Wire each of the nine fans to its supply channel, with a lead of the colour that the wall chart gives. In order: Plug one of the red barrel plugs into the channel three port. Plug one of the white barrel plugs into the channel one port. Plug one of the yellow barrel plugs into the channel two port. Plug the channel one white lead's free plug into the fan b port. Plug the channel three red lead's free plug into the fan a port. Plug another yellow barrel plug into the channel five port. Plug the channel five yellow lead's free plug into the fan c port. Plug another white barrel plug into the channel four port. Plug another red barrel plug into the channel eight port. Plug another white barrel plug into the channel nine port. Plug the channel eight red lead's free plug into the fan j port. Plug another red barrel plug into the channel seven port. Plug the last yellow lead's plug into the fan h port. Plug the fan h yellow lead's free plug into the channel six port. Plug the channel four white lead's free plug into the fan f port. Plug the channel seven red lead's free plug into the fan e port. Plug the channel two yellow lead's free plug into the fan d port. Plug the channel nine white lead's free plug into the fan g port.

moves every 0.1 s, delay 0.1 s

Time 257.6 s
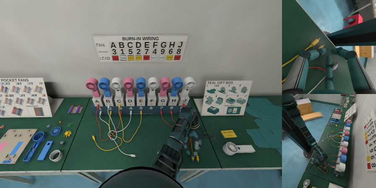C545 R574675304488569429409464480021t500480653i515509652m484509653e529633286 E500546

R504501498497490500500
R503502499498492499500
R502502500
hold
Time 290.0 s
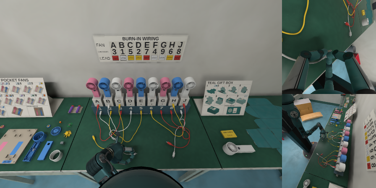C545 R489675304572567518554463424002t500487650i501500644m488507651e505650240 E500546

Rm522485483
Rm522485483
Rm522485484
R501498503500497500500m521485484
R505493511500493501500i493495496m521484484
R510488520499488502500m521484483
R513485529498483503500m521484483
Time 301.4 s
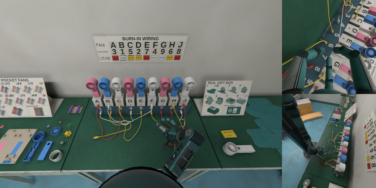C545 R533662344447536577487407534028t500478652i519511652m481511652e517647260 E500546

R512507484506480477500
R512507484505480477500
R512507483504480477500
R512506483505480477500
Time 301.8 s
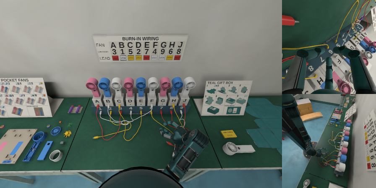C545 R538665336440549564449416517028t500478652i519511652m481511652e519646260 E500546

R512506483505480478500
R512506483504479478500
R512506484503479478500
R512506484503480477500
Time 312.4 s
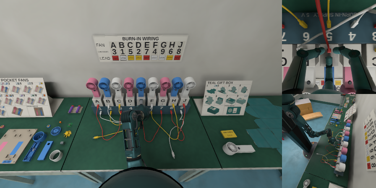C545 R501653374499548588413456523024t500478652i519511651m485509651e496646269 E500546

R500492491
R500487485m498501501
R491487481499495499500
R476493479497487496500
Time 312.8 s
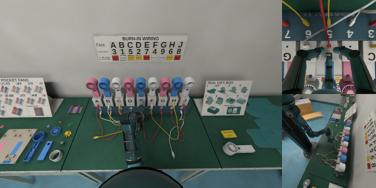C545 R501649369499548588413456523028t500477652i519511652m481511652e497647266 E500546

R464500479495479494500
R459506479494475493500
R458509480494473493500
R458511481494472493500
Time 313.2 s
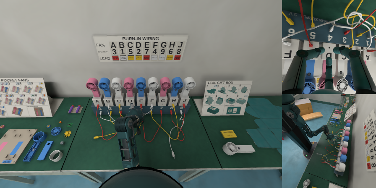C545 R485650360477555580406465498028t500477652i519511652m481511653e496648261 E500546

R459513481493472493500
R460513482494473493500
R461513482494472493500
R462514482494472493500
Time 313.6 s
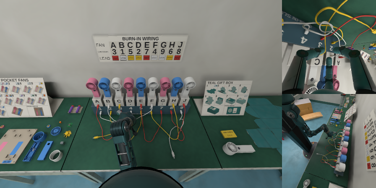C545 R467656351455566560411473463028t500477652i519511652m481511653e496649257 E500546

R462514483494472494500
R463514483494472494500
R464515483494473494500
R464515484494473494500
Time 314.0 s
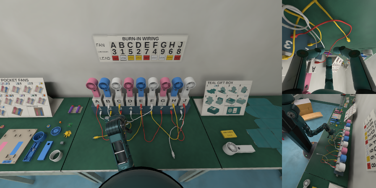C545 R450662343443575532431477432028t500477652i519511652m481511653e494648259 E500546

R464515485494472494500
R466515486494473495500
R471514488495477495500
R477511490496482496500
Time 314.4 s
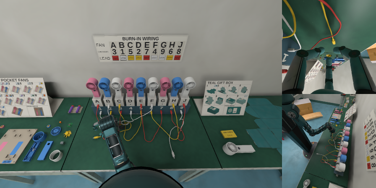C545 R435669335443582502460474412028t500477652i519511652m481511653e490646265 E500546

R486507493498488498500
R494503497
R499500499500499500500
hold
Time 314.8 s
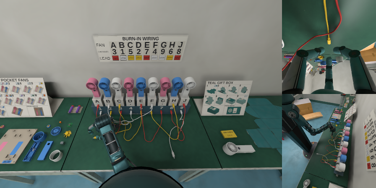C545 R430672333446584491473473408028t500477652i519511652m481511653e487645268 E500546

hold
R498507500498499505500
R496514500497498510500
R495518500497497513500
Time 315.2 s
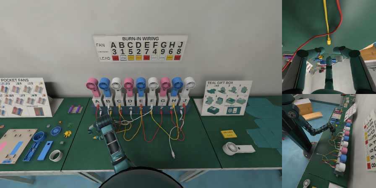C545 R429674333442581489475470408029t500477652i519511652m481511653e487645268 E500546

R496518500498497514500
R498518499498498510500
R498517499499499505500
R499512500500500502500
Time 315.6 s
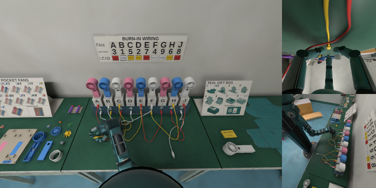C545 R427681332430570484484464408029t500477652i519511652m481511653e491646266 E500546

R500508500
Rt500499501
hold
Rt500497502i501500501
Rt500500501i499499501m503498500
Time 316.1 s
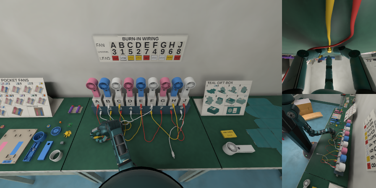C545 R427683333429569485485464408027t500480652i519511652m481511653e491647266 E500546

Rt500503501i497498501m505497500
Rt500504501i496498501
Ri496498500m504498500
Rt500510495i486492492m515492492
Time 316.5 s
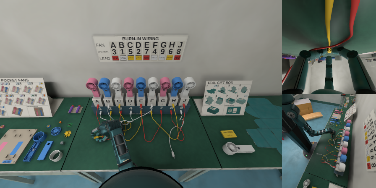C545 R427683333429569485485464408018t500484652i516509653m485509653e491647265 E500546

Rt500520489i474485482m527484482
R500501499i477487484m522487484
R500495499m514492490
R500489499t500521487i473484480m517490486
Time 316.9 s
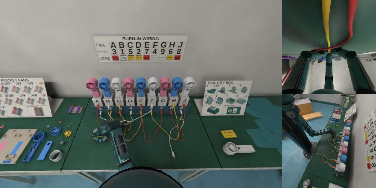C545 R427683332429569484485464408003t500487651i512507651m498501646e491647265 E500546

R499481500t500520488i474485481m515491488
R500478501t500519489i476486483m513492490
R500485500
R500494500
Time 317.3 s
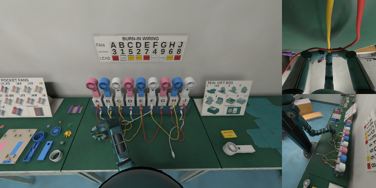C545 R427676332430569485484464408001t500487651i512507651m499500645e491646266 E500546

hold
hold
hold
hold
R502501489
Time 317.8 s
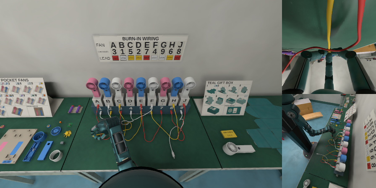C545 R427675332430569484485464408001t500487651i512507651m499500645e491646267 E500546

R504503476
R510505464
R517504459500501500500
R526502460500505501500
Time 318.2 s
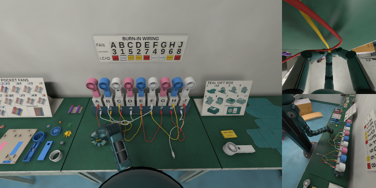C545 R430677321430569485484464408001t500487651i512507651m499500645e494648258 E500546

R534500466500509501500t500520488i474485481m515492488
R541495478501515502500t500523486i471483477m518490485
R544489490501521502500t500526483i468482473m520488481
R543486502501525502500t500527482i467481471m521488480
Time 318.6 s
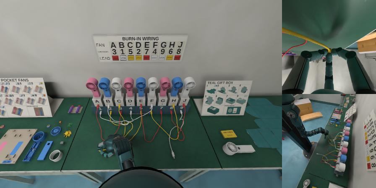C545 R445675309427568498469465412001t500488651i511507651m500500645e503650238 E500546

R539485512502527502500
R533484519502528502500
R528484523502528502500
R524484527502528502500
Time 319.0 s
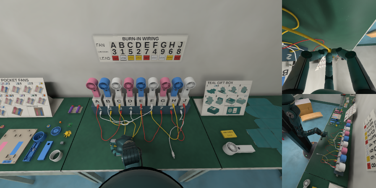C545 R461668315430565529438465430000t500488651i511507651m500500645e505648226 E500546

R521484529501528502500
R518484530501528502500
R516486531502528502500
R515486533502528502500
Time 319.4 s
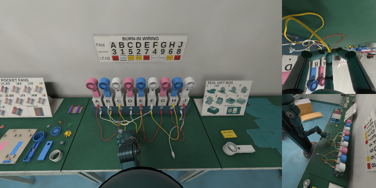C545 R471662328446562557416464460000t500488651i511507651m500500645e504649231 E500546

R515487534502528502500t500524484i470482475m518490484
R514488536502528502500t500527482i467481471m521488480
R513489538502528502500t500525484i469482475m518489484
R512489541502527502500t500525483i468482473m519489482
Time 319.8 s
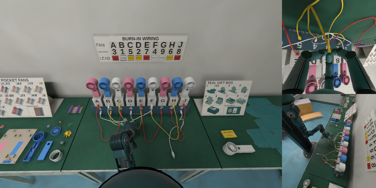C545 R478656344472559576408461496000t500488651i511507651m500500645e500650245 E500546

R510491543501525502500t500521487i474485480m514492488
R506494538501519502500t500519489i476486483m512493491
R504496530501513501500t500520488i474485481m513492489
R502498516500507500500t500520489i475485482m512493490
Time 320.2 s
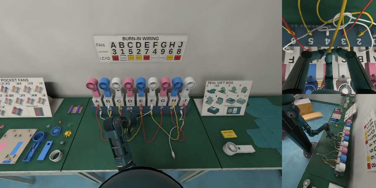C545 R482653361496556582412458524001t500487651i512507651m500500645e492647263 E500546

Rt500519489i476486482m512493491
hold
hold
hold
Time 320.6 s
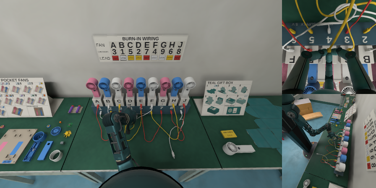C545 R483652363500556583413459528001t500487651i512507651m500500645e490646268 E500546

hold
R500501501
R500502501
hold
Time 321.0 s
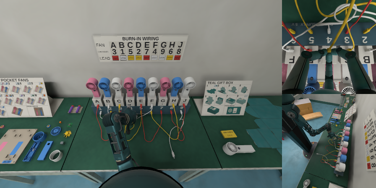C545 R483653364499557582413459528001t500487651i512507651m500500645e490646268 E500546

hold
hold
R499499508
R499498515
R499498517
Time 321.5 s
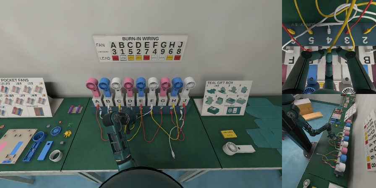C545 R482653365499557582413459528001t500487651i512507651m500500645e490645269 E500546

R500500514
R500500511
R500500507
R500501505
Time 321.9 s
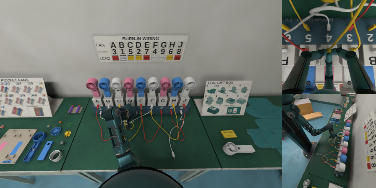C545 R482653371499557582413459528001t500487651i512507651m500500645e489643274 E500546

R500502503
R500504501i476485482
R500505502t500522486i473483478m515491487
R500503505t500525484i470481475m517490484
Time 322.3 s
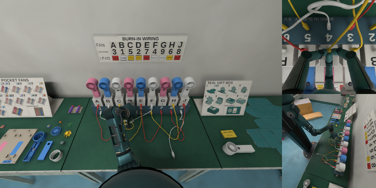C545 R482653372499556583413459528001t500487651i512507651m500500645e489643275 E500546

R500500507t500527482i467480471m520488481
R500500507i467480471
Ri467480471
Ri467480471
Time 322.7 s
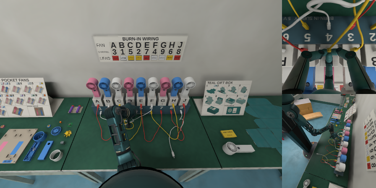C545 R482653374499556583413459528001t500488651i511507651m500500645e488643276 E500546

hold
Ri468480471
R500501507i468480471m519489482
R500500510i468480471
R500501512i468480471
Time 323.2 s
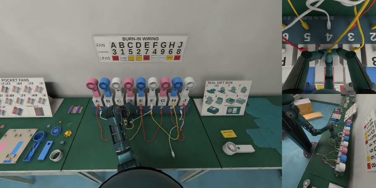C545 R482652374499557582413459528001t500488651i511507651m501500644e488643277 E500546

R499502513i468480471m519489483
Ri468480472m517490485
Rt500524485i471483476
R500502499t500524484i470483475
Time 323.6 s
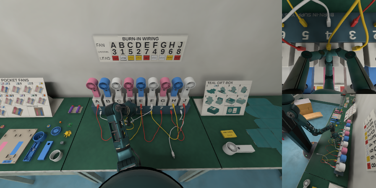C545 R482652376499557582413459528001t500489650i510506649m504498643e488641278 E500546

R500502496t500500503i500500503m490506510
R500503493
R500502493t500502501i498499501m492505508
R500502495t500506500i500500499m495503505
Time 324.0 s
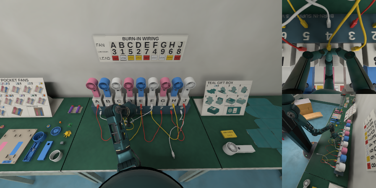C545 R482652374499556583413459528002t500487653i512507653m499501649e488642277 E500546

Rt500507499
Rt500507499
Rt500513492i485491492m513493491
Rt500523484i472484480m526485478
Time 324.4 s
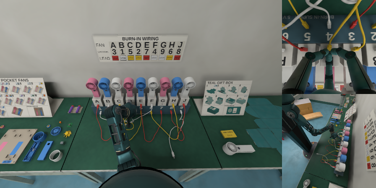C545 R482652374500556583413459528003t500490654i512507652m495503653e488643276 E500546

R499501498t500531476i464479468m535480464
R500501497m534481466
hold
Rm532482468
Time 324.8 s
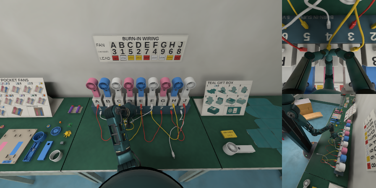C545 R482652373499556583413459527000t500491653i509505651m499500650e488643275 E500546

hold
R500501497
hold
R500499498
R500497499t500532477m531482468
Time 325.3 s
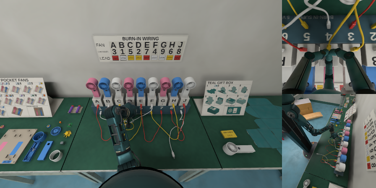C545 R482652373499556583413459527000t500490653i509505651m499500650e488643275 E500546

R500496499t500524483i473484478m523487478
R500496498t500506494i491495493m503498494
R500497498t500491499i507504501m486508502
R500499497t500489500i509505501m484509502
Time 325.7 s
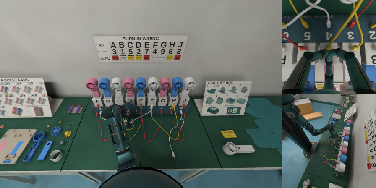C545 R482651373499557582413459528000t500489652i509505651m497502649e488643276 E500546

R500500497i509505502m486508503
hold
hold
hold
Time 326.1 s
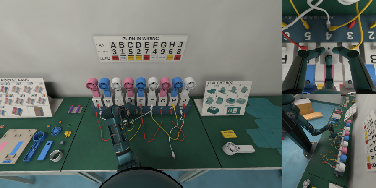C545 R482651372499557582413459528025t500479652i518510652m482510652e488643275 E500546

hold
R500498493
R500497486500501501500t500498500i502501500m498501500
R501500484503506508500
R502503485507512515500
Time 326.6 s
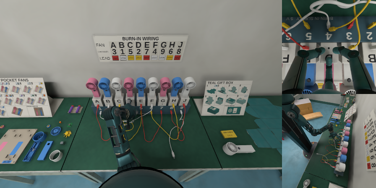C545 R482651369499557582414458528026t500478652i518511652m481511652e489644273 E500546

R502506484509515519500
R501506484510517521500
R502506485509518522500
R502506487509518522500
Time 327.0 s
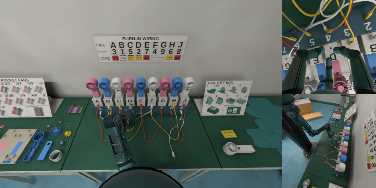C545 R483652363504546589435434537029t500477652i520511652m480512652e491647265 E500546

R501506490509518522500
R501506492508518523500
R502505494508518523500
R502504496508518522500
